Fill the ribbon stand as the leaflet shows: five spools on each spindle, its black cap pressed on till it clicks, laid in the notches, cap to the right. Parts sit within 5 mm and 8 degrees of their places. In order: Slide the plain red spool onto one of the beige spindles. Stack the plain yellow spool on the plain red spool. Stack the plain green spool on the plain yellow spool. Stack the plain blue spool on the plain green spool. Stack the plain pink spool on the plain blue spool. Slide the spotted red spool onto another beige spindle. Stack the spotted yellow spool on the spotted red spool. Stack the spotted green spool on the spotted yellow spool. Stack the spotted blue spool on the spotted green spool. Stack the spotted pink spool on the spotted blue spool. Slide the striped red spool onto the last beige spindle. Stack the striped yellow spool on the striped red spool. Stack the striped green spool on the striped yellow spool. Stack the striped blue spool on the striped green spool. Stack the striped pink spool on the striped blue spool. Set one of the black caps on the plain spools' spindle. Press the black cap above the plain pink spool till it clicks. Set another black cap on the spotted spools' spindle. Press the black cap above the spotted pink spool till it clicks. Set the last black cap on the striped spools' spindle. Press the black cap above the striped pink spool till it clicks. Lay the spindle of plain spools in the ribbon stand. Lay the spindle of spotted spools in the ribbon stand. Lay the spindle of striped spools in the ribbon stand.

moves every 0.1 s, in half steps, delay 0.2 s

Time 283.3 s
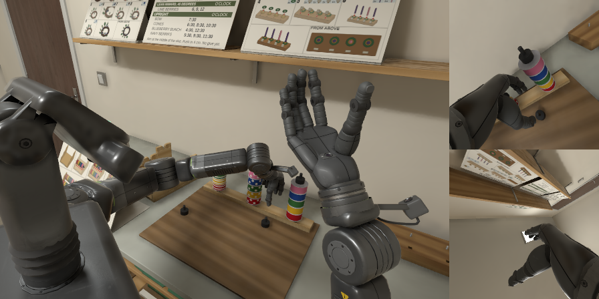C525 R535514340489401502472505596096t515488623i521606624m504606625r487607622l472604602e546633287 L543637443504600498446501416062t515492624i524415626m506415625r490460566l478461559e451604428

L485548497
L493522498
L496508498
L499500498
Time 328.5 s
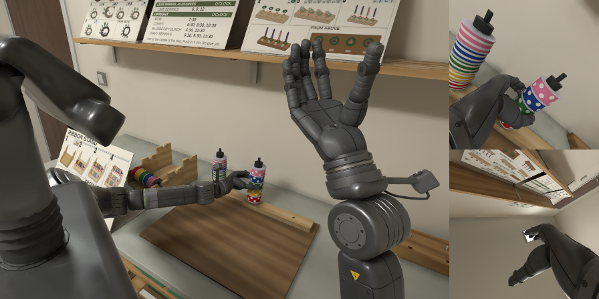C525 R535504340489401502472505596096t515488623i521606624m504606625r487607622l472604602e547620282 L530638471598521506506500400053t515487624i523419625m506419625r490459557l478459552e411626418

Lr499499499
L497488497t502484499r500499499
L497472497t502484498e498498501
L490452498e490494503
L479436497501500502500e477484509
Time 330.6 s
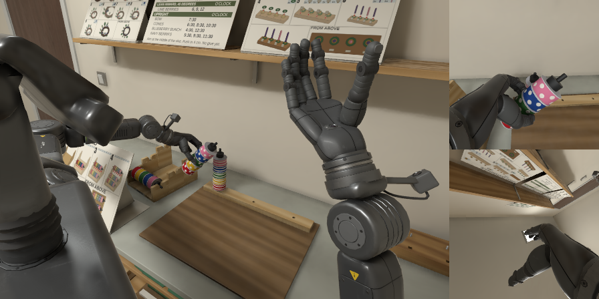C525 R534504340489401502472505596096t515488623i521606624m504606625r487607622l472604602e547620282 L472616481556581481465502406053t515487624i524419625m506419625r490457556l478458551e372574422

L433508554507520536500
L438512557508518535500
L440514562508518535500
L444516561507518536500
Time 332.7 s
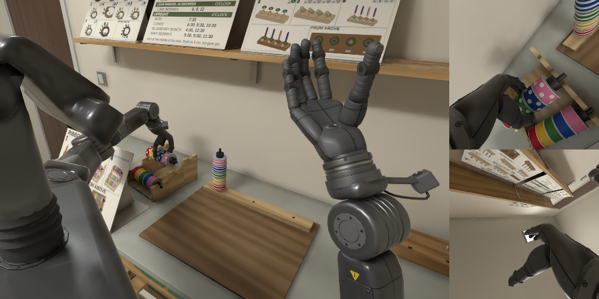C525 R534504340489401502472505596096t515488623i521606624m504606625r487607622l472604602e547620282 L429632516475596487437474427053t515487624i524419625m506419625r490457556l478458551e399585433

Le496480501
hold
Le499486498
Le499482498
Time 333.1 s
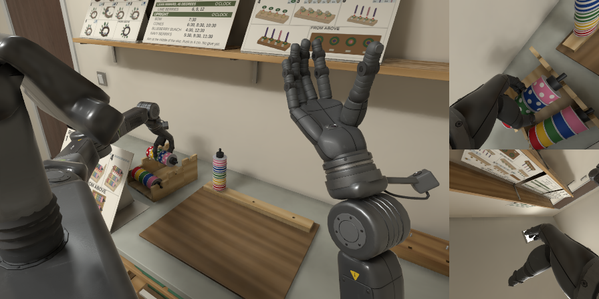C525 R534504340489401502472505596096t515488623i521606624m504606625r487607622l472604602e548620282 L430632516475596487437474427053t515487624i524419625m506419625r490457556l478458551e398581433

Le500480500
Le500484500
Le501482502
hold
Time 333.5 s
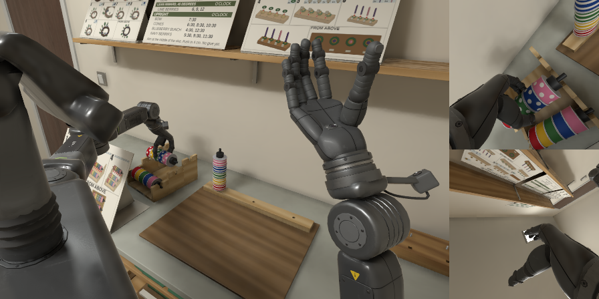C525 R534504340489401502472505596096t515488623i521606624m504606625r487607622l472604602e547620281 L430632516475596487437474427053t515487624i524419625m506419625r490457556l478458551e398578433

hold
hold
hold
hold
hold
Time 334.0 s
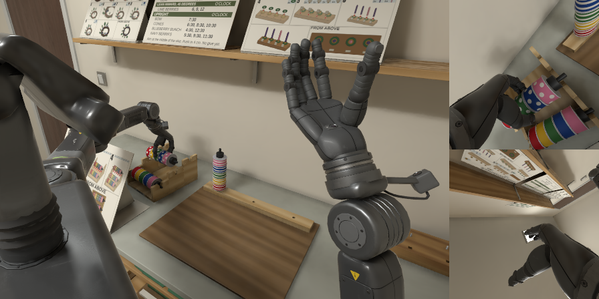C525 R534504340489401502472505596096t515488623i521606624m504606625r487607622l472604602e547620281 L430632516475596487437474427053t515487624i524419625m506419625r490457556l478458551e398576433

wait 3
L499506498
L497516500
L497522500
L499520498
L496514498
L494510500
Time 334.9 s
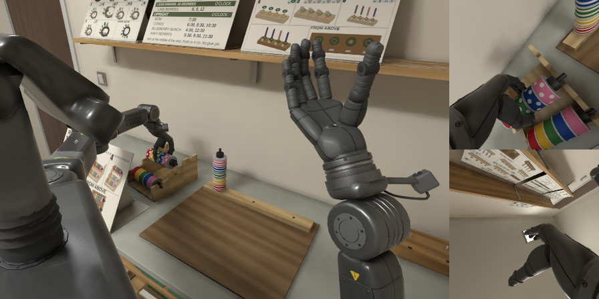C525 R534504340489401502472505596096t515488623i521606624m504606625r487607622l472604602e547620281 L429636517475596487437474427053t515487624i524419625m506419625r490457556l478458551e398577434

L497512500501500502500
L500516497504500505500e501502502
Re496502508 L503520495505500506500e493498498
L500520494507500505500
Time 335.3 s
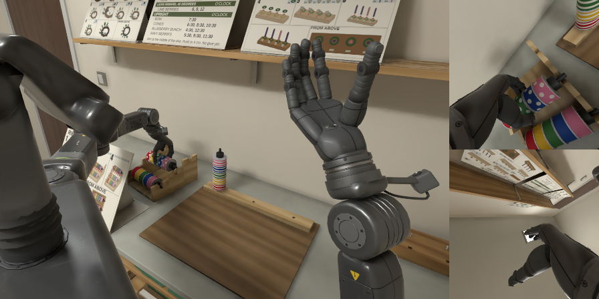C525 R534504340489401502472505596096t515488623i521606624m504606625r487607622l472604602e547620281 L428639517475596487437474427053t515487624i524419625m506419625r490457556l478458551e399578434

L502518496505500503500
L499514496503500503500
L502506496
hold
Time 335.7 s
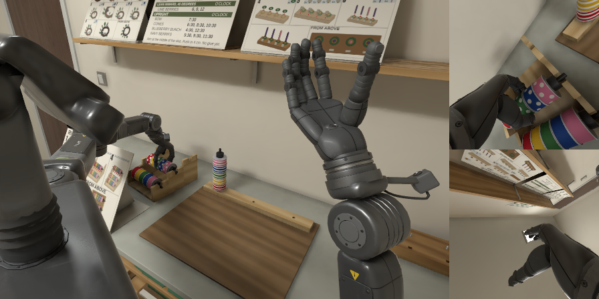C525 R534504340489401502472505596096t515488623i521606624m504606625r487607622l472604602e547621282 L429644517471595491438474426053t515487624i524419625m506419625r490457556l478458551e398579434

hold
L499496496
hold
hold
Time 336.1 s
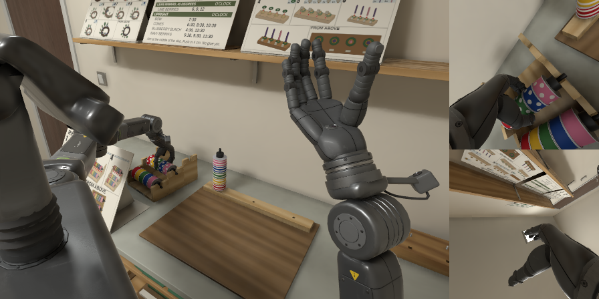C525 R534504340489401502472505596096t515488623i521606624m504606625r487607622l472604602e547621282 L429645517471595491438474426053t515487624i524419625m506419625r490457556l478458551e398579434

hold
L500498497t500489499i499506500m501505500
L500494497t500496500i500502500m500502500
L504474499t500501500i500499500m500499500
L512450498t500501500i500499500
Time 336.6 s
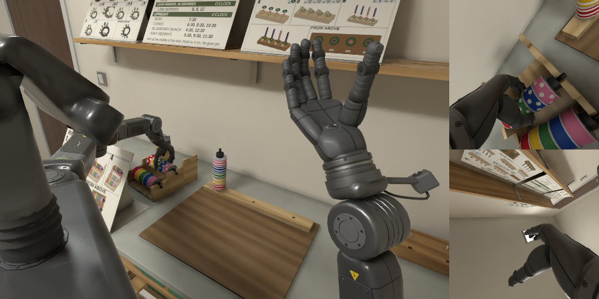C525 R534504340489401502472505596096t515488623i521606624m504606625r487607622l472604602e547621282 L429645517471595491438474426053t515487624i524419625m506419625r490457556l478458551e398579434

L527426495502498499500t500502500i500498500m500498500
L538420486502494493500t500504500i500497500m500496500r500501501l500501501
L541436481504486483500t500509500i500491500m500491500r500503503
L535460476505478475500t500511500i500489500m500489500r500502506l501502505
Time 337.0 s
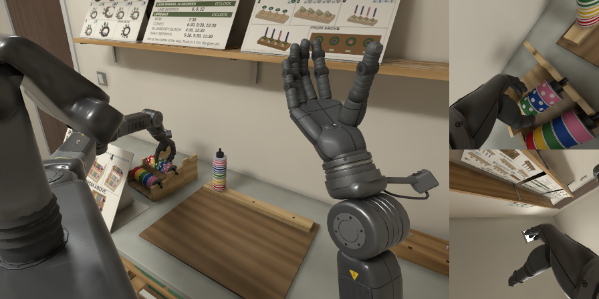C525 R534504340489401502472505596096t515488623i521606624m504606625r487607622l472604602e547621282 L431637517471595491438475426056t515489624i524417625m506417625r490457556l478458551e398576434

L532476476507474471500i500492500m500492500r500501504l501501503
L531480474508474469500r500500503l501501506
L533480474508476469500r500500502
L535482470507474468500r500500502l500501504
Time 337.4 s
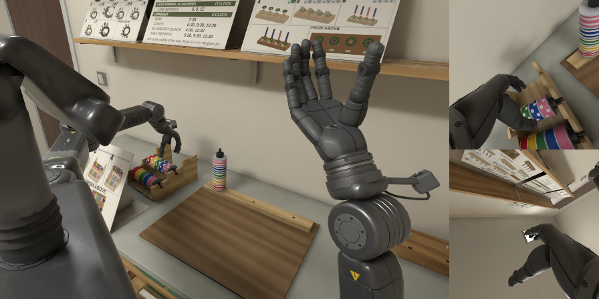C525 R534504340489401502472505596096t515488623i521606624m504606625r487607622l472604602e547621282 L440628513487599492446486417078t515499625i524406626m506406626r490460561l479460555e391575431

L535484470507474468500r500500502l500500502
L535484470507474468500r500500502
L535486470505474469500r500500502
L535488470505474469500r500500502
